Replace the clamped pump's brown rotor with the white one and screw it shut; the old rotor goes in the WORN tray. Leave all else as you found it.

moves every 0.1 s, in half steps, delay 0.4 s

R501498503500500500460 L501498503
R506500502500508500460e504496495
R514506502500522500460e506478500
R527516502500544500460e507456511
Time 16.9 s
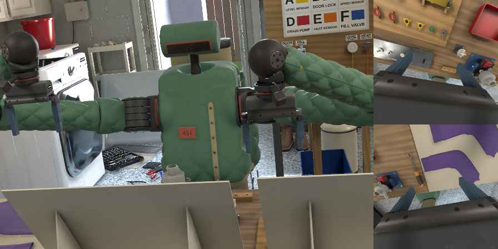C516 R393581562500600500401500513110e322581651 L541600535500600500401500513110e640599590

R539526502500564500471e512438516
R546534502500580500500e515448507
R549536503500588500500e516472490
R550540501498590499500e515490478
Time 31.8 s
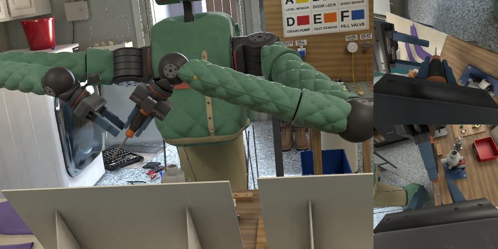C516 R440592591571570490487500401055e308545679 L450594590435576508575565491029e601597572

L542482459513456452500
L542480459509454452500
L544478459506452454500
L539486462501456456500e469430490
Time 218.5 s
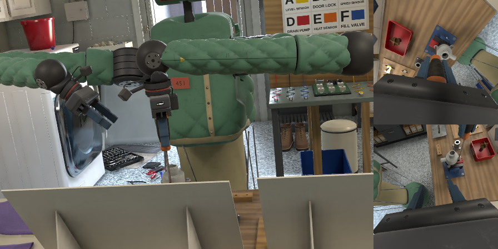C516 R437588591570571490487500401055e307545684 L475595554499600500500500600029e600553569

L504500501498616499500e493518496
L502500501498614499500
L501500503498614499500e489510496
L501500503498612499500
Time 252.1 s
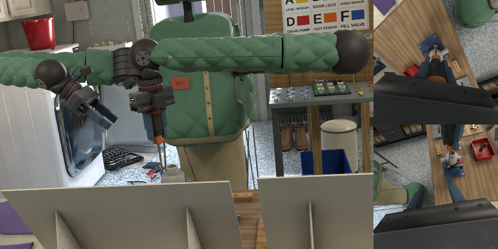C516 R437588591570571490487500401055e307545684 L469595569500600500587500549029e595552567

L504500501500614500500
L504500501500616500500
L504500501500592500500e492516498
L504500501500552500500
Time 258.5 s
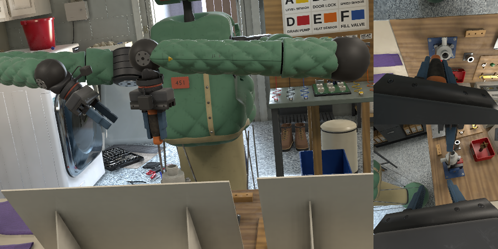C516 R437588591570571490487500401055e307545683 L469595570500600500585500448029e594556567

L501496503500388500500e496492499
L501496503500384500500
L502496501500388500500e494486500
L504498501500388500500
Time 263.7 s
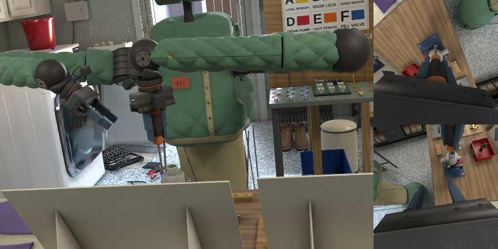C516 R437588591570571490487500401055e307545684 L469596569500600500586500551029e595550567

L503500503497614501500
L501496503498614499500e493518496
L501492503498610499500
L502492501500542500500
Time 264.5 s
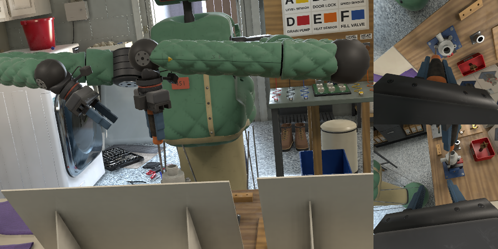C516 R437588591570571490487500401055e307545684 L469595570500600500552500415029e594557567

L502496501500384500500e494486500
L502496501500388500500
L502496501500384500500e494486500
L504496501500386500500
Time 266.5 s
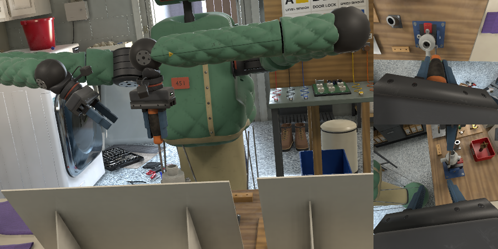C516 R437588591570571490487500401055e307545684 L469595569500600500404500527029e596538570

L503496503500382500500
L501500503500448500500
L501504503500538500500e492518493
L504506501500598500500
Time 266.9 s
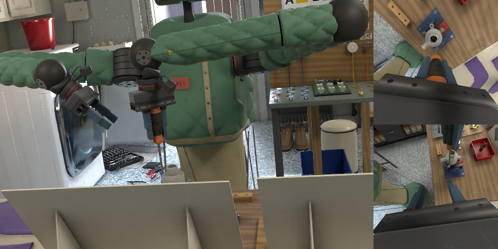C516 R437588591570571490487500401055e307545684 L469595570500600499416499446029e596532571

L504502499500616500500e497538489
L504500499500620500500
L504500501498620499500e493534489
L504500501498620499500
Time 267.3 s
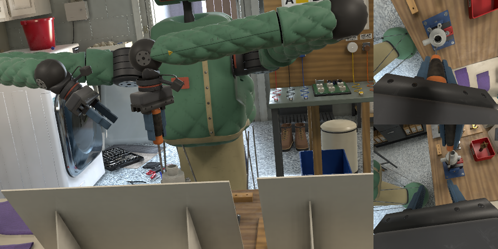C516 R437588591570571490487500401055e307545684 L469596570500600500425500434029e595530572

L502500501498618499500e492528491
L502500501498618499500
L502500501498616499500
L502500501498618499500e494530492
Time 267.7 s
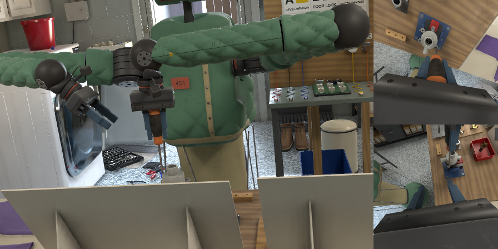C516 R437588591570571490487500401055e307545684 L469596570499600500401499512029e596536570

L503500499498618499500
L502500501498618499500
L502500501498620499500e490528493
L502500501498618499500
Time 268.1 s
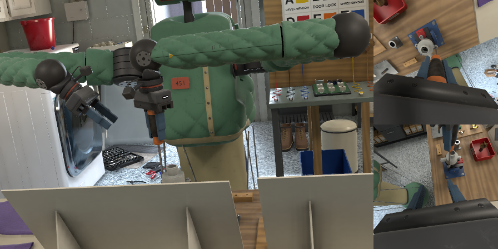C516 R437588591570571490487500401055e307545684 L469596570500600500442500581029e596541569

L502500501498620499500e494524494
L502500501498618499500
L502500501498618499500e495524494
L502500501497620501500
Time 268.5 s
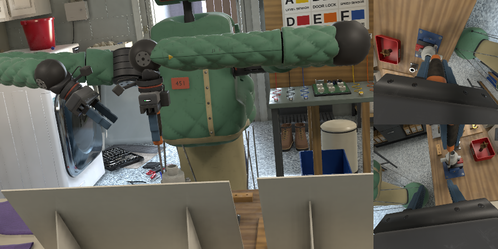C516 R437588591570571490487500401055e307545684 L469596569500600500522500598029e595546568

L504500501497620501500e495524496
L502500501498618499500
L502500501498584499500
L502500501498542499500
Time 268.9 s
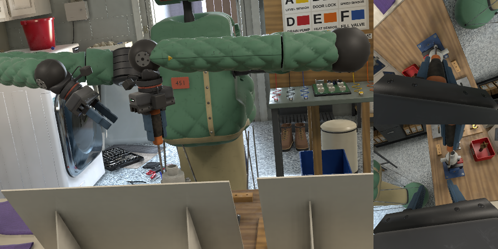C516 R437588591570571490487500401055e307545684 L469596569500600500587500550029e595550567

hold
hold
L501482503
L501462504499502504500e496484501
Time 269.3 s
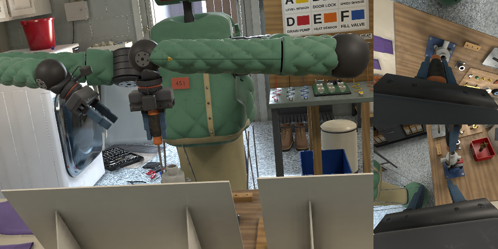C516 R437588591570571490487500401055e307545684 L469596569500600500599500485029e594553567

L488448519501502517500e508494502
L474438536502500534500e522512505
L465476552506498546500e530552505
L458504552508498553500
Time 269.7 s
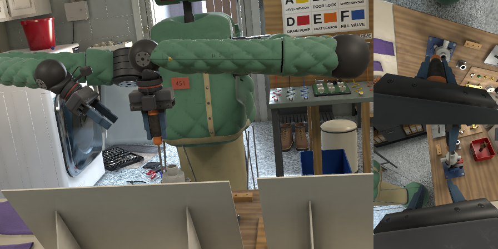C516 R437588591570571490487500401055e307545684 L469596569500600500599500484029e594554567

L454518553510498556500
L455518551510496556500
L457516549511496552500
R503498503 L458516547508498547500
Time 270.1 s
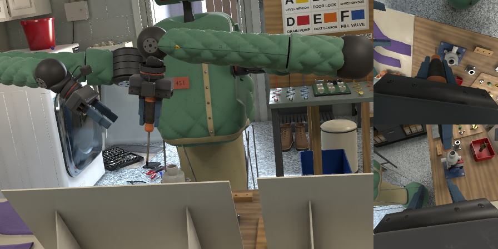C516 R437587592570571490487500401055e307545684 L463588577476597502596524484029e599555568

R511506504 L463522537507500532500
R521516500 L471524520503500516500
R530526499501500498500 L483516507
R534532498 L495506503
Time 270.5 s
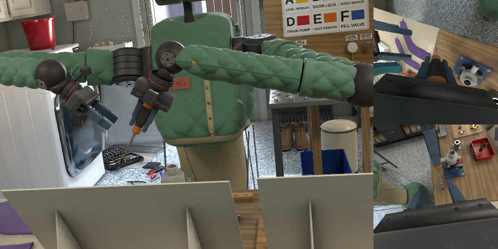C516 R437588591570571490486500401055e307545684 L452592587440579508579561488029e607578571

R536532499
R536526499
R529522501
R523518501498500499460
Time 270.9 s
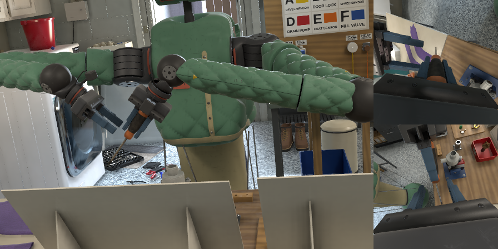C516 R441592591571570491487500401055e308545680 L448596590434575509574566489029e605584571

R515510500498500499460
R508502501500500500460
R504498501499500502473 L503498503499498502500
R501496503
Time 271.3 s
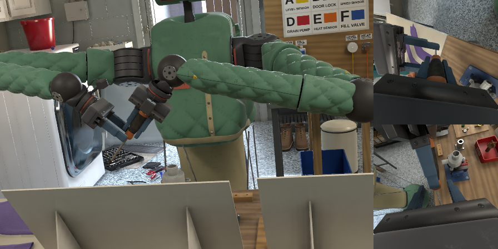C516 R447598590571570491487500401055e310545674 L448596590434575509574566489029e605584571

R501496503500500500500
L502496501
L502498501500500500500
hold
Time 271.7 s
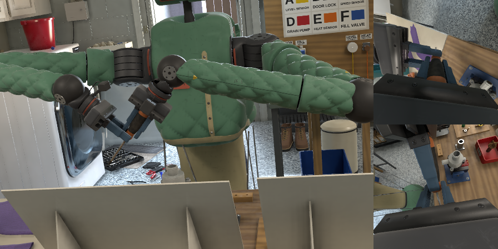C516 R448599590571570490487500401026e311544672 L448596590434575508574566489029e605584571

hold
hold
L504496501500500500526
hold
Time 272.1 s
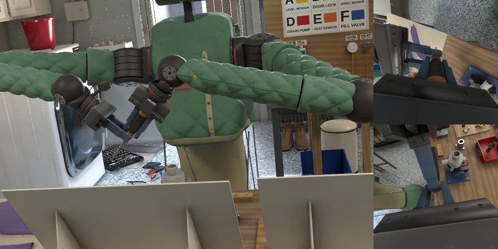C516 R448599590571570491487500401026e311545672 L448596590434575509574567489029e605584571

hold
hold
hold
hold
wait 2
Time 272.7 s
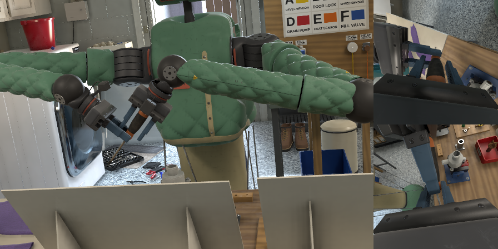C516 R448599590571570490487500401026e311545672 L448596590434575509574566489055e605584571

L508490502
L521478500e515488505
L539456497
L556434495
L571420495500500500540
L578414493500500500540
R501500498497496503500 L576414492500500500540
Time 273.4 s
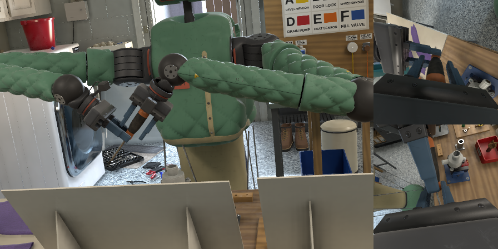C516 R448599590571570491487500401026e311545672 L450594590434575509574566490055e607583572

R494504492491490510500 L572416491500500500538e554462528
R486510483482478517500 L561430494
R481516475473466527500 L545448497
R475524467469456532500 L527472500
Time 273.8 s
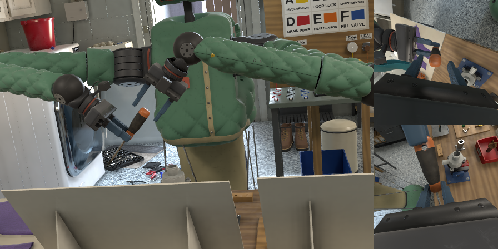C516 R448599590571570490487500401026e311545672 L462580588434575508574567489072e618576576

R470526461467448538500e525478447 L513484500
R470526461469446538500e528474446
R470524461471442539500
R470522461473440538500
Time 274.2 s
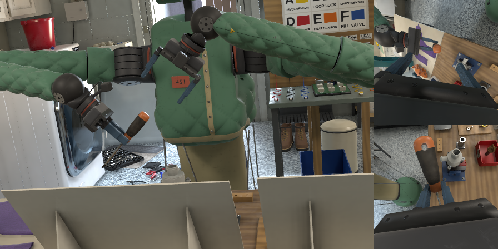C516 R445602587564576492502488401026e312543669 L475566587434575508574567489110e628569581

R470524463478438537500
R468526463482436536500e533482441
R468530463487436536500e539482437
R468540461489434536500e542488434
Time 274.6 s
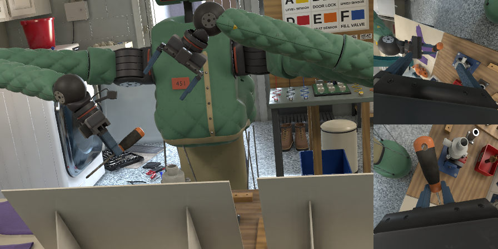C516 R439608578545589494544473415026e317538659 L476564586434575508574567490110e629568581

R468552461493434536500e543496432 L504496501
R473570466497442530500e540508433
R481588475499456523500e537522436
R487594488500474515500e524534451
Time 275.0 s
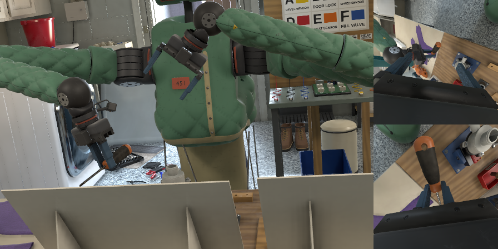C516 R432614570523597498582479447026e323535649 L476564586434575508574566489110e629568581

R494586498e518538462
R499562502
R501540503
R501522503
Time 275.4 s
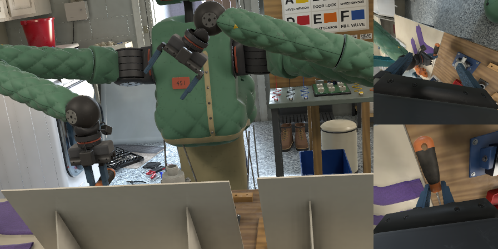C516 R426628563503600500599497485026e330536637 L476564586434575508574567489110e629568582

R501516503 L501498503
R501512503
R502504501
hold
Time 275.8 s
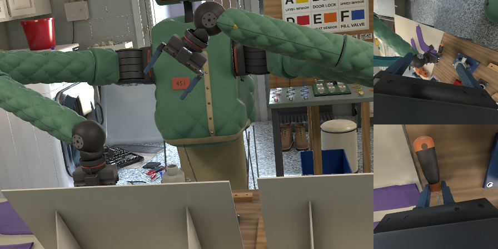C516 R425643562500600500600500490026e331542633 L476564586434575508574566489110e629568582

hold
hold
hold
hold
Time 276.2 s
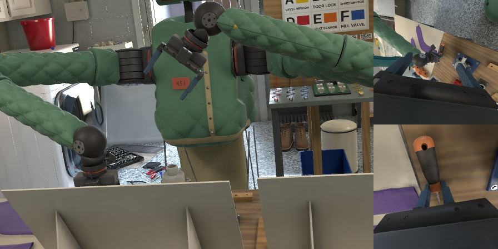C516 R425646562500600500599500490026e332543632 L476564586434575508574567489110e629568582

R499496504 L499496504
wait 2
L501498503
hold
R502496501500500500523
hold
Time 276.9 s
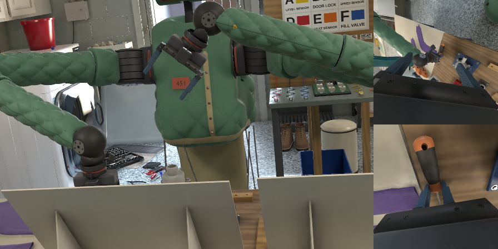C516 R425646562500600500599500490026e331543633 L476564587434575508574567489110e629568581

R499496502
hold
R501494503
R501478503
R501454503
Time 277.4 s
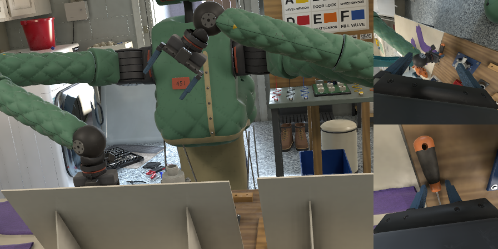C516 R425646562500600500599500490049e331543633 L476564587434575508574567489110e629568581

R501422503e501468509
R503398503500500500540e503458511
R502380501500500500540e502454515
R502378501500500500540e504456514
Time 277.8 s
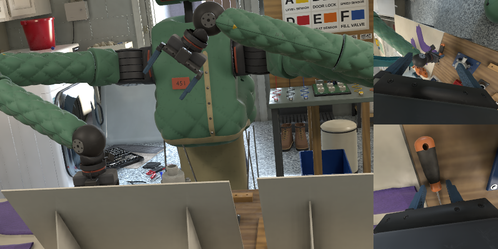C516 R425644562500600500599500490049e331542633 L476564586434575508574567489110e629568581

R501380503500500500540e507458513
R501388503500500500537e507462511
R501412503
R501440503
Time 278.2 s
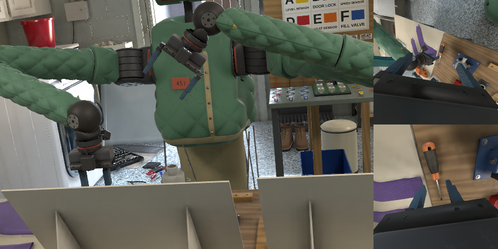C516 R425626562500600500599500490051e330534638 L476564587434575508574567489110e629568581

R501470503
hold
hold
R502498501
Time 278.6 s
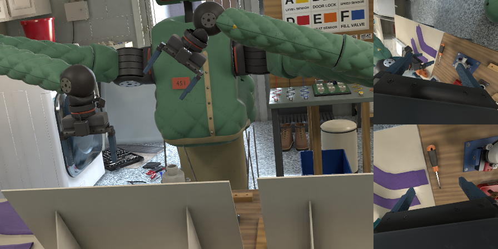C516 R425604562500600499599500490110e329526643 L476564587434575508574567489110e629568581

hold
hold
hold
hold
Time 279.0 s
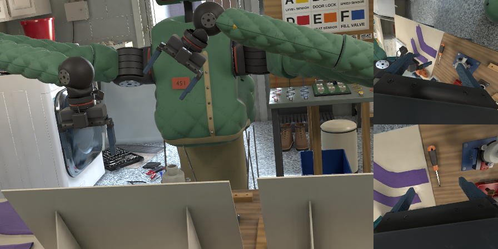C516 R425600562500600500599500490110e329524643 L476564586434575508574567490110e629568581

hold
hold
hold
hold
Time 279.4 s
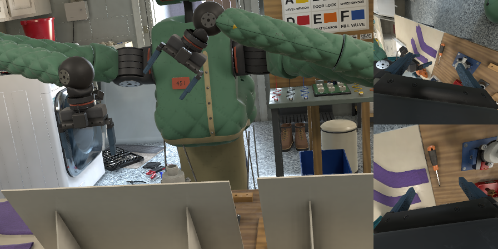C516 R425600562500600500599500490110e329524643 L476564587434575508574567489110e629568581

hold
hold
hold
hold
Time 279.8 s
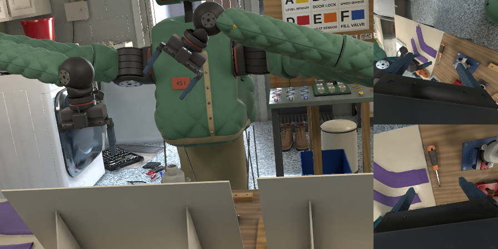C516 R425600562500600500599500490110e330524643 L476564587434575508574567489110e629568581

done
